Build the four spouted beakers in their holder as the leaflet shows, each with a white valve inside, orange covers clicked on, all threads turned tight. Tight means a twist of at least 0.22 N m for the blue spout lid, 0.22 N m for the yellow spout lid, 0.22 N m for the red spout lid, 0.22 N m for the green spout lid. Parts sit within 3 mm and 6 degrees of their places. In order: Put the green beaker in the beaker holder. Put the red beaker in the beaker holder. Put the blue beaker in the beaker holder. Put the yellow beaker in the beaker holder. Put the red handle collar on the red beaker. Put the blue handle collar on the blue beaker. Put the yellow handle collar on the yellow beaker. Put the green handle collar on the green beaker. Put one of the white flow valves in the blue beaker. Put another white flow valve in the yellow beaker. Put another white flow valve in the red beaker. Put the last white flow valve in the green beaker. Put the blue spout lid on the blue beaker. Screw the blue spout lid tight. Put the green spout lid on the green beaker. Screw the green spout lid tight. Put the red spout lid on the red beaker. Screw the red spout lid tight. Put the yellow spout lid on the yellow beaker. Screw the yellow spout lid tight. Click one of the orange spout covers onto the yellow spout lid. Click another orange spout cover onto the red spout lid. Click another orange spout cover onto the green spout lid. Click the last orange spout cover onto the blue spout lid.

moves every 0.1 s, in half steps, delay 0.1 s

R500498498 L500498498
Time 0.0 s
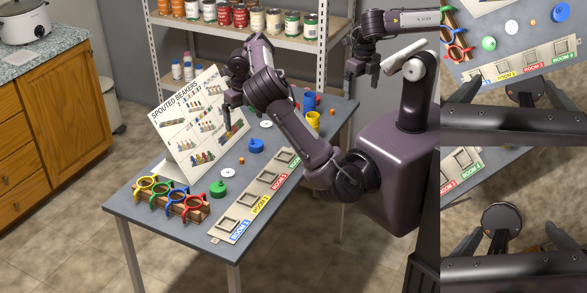C535 R599724628500600500584500554110e671655604 L500730603500600500584500554110e515658528

R500496498 L500496498
R502490498e496490501 L502490496e501492506
R502478496e496478503 L502478496e499480504
R501468496e496468503 L502468498e499470506
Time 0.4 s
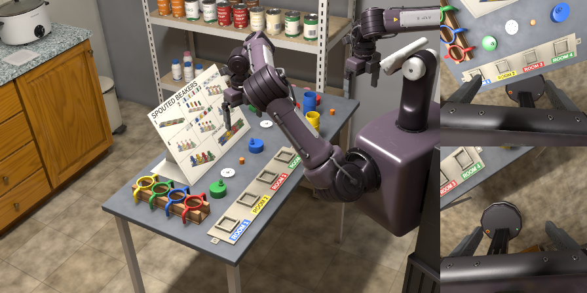C535 R599722628500600500584500554110e671653604 L500728603500600500584500554110e515656528

R501460496e494462503 L500460498e501464506
R500452498e494456499 L500452498e503460506
R500448498e492454497 L500448498e505458507
R502450498e494456497 L502450496e505458507
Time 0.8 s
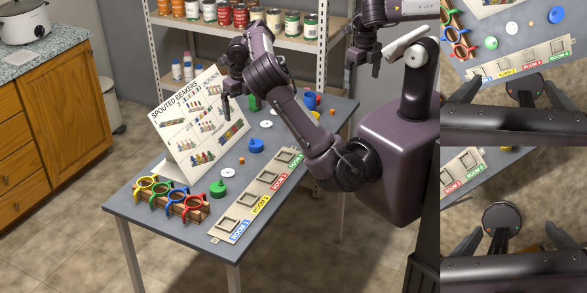C535 R598712628500600500584500554110e671643604 L500718603500600500584500554110e516647528

R502456498e494458501 L502456496e503460506
R502460498e494460503 L502458498e501462506
R500462498e496460503 L500462498e499464506
R500460498e496460503 L500460498e501462506
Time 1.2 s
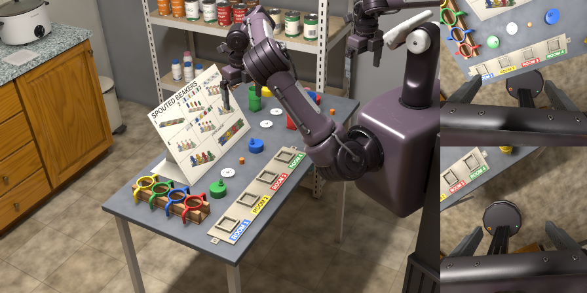C535 R599703628500600500584500554110e671634604 L500708603500600500584500554110e516638528

R500458498e496458501 L500458498e501460506
R502456496e496458501 L502456496e501460506
R502458496e496460503 L502458496e501462506
R501458496e494460501 L502458496e501462506
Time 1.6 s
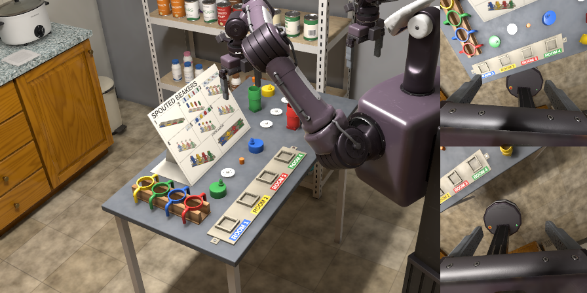C535 R599693628500600500584500554110e671625604 L500699603500600500584500554110e516629528

R500460498e494460503 L500460498e501462508
R500460498e496460503 L500460498e501462508
R502460498e496460503 L500460498e501462506
R502460498e496460501 L502460498e501462506
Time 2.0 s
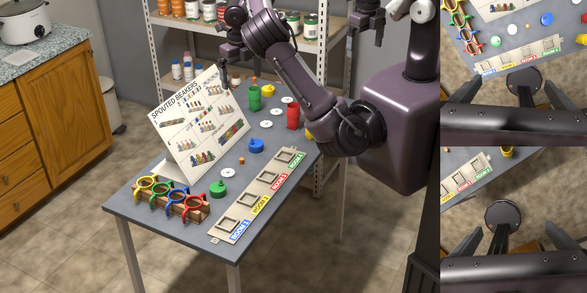C535 R599684628500600500584500554110e671616604 L500690603500600500584500554110e516620528

R502458496e494458501 L502458496e501462506
R501458496e494458501 L502458496e501462506
R501458496e494460503 L501458496e501462506
R500460498e494460503 L500460498e501462508
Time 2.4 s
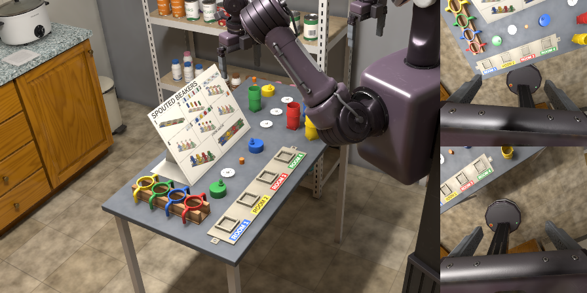C535 R599675628500600500584500554110e671607604 L500681603500600500584500554110e516611528

R500460498e496460503 L500462498e499462508
R502466498e497462506 L502466498e497464506
R502476498e497470508 L502476496e495472505
R501486496e495484505 L502486496e497486506
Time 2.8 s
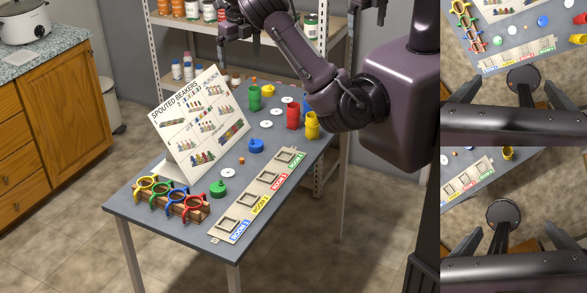C535 R599668628500600500584500554110e671599604 L500674603500600500584500554110e515603528

R501494496
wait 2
L501498496
hold
B501499502
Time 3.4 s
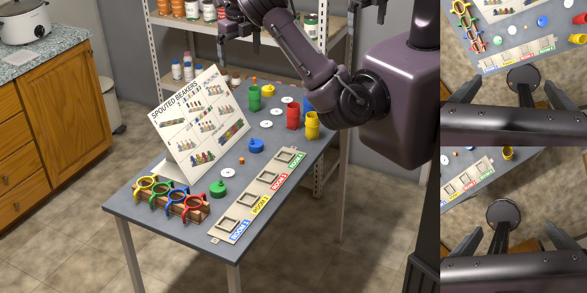C535 R599668628500600500584500554110e671599604 L500674603500600500584500554110e515602528

B503497509
B507493521
B512488533
B517484543
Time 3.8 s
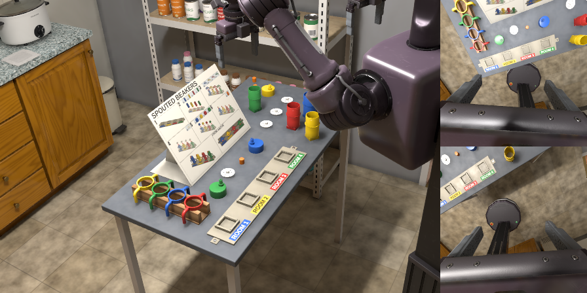C535 R595668629500600500582500558110e667599612 L497674600500600500582500558110e515602526

B520481552
B523479561
B526477567
B528475572
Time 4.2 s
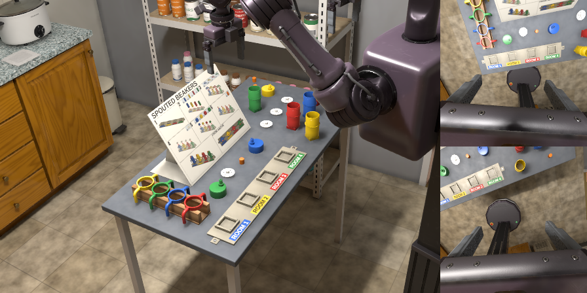C535 R578668638500600500571500571110e651599633 L487674593500600500571500571110e517602522

B529475575
B529475577
B529474577
B528474575
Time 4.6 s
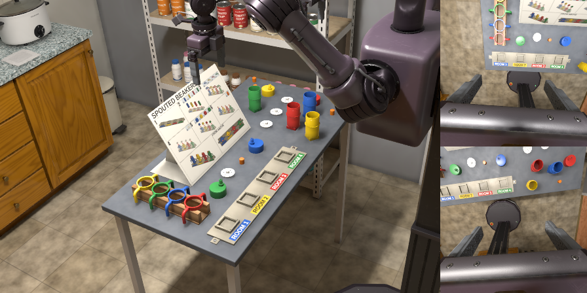C535 R553668643500600500553500585110e625599656 L475674579500600500553500585110e521602516

B527476570
B525478564
B522480557
B518483549
